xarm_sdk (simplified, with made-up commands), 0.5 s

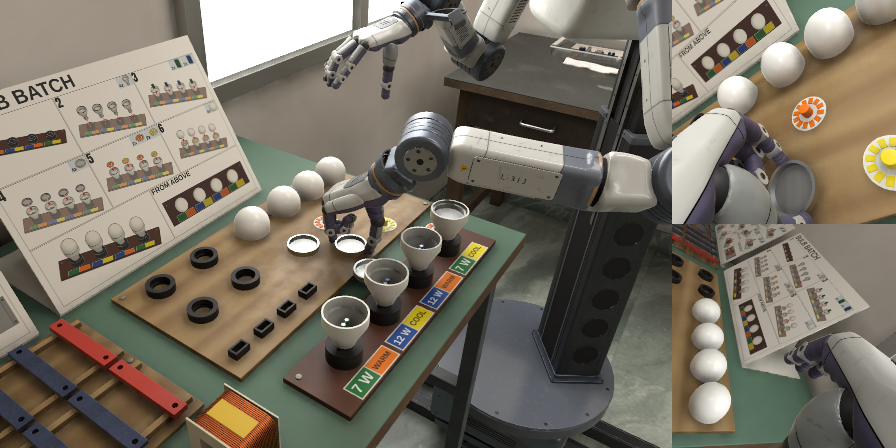R 449 29 988, 30 16 -94, 83 44 34, 96, tips 15 -12 123, 21 106 124, 4 106 125, -13 107 122, -28 104 102. L 468 322 843, 1 -1 -100, -91 42 -2, 31, tips 15 -14 124, 15 -76 125, 6 -44 70, -10 -40 62, -21 -39 56. Base. Camera 489 1061 1358, 0 -84 -55, -100 -1 1
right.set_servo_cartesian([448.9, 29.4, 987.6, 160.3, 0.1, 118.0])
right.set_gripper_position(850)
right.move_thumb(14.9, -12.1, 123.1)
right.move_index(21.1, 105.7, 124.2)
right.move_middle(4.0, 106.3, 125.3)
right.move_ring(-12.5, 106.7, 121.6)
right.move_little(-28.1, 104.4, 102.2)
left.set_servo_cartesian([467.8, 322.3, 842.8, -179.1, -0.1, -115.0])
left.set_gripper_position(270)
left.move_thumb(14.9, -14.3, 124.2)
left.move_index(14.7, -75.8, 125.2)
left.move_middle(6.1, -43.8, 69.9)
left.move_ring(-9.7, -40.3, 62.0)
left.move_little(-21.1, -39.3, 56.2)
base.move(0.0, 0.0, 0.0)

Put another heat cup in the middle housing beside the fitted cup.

right.set_servo_cartesian([449.2, 29.5, 987.5, 160.3, 0.1, 118.0])
right.move_thumb(14.9, -12.0, 123.1)
right.move_ring(-12.6, 106.7, 121.6)
left.set_servo_cartesian([466.7, 323.2, 870.1, -179.0, -0.1, -115.0])
left.set_gripper_position(139)
left.move_thumb(15.8, -22.1, 123.5)
left.move_index(16.0, -67.9, 123.8)
left.move_middle(6.1, -43.9, 64.9)
left.move_ring(-9.7, -41.2, 58.6)
left.move_little(-21.3, -40.5, 52.7)
base.move(0.1, -0.1, 0.0)
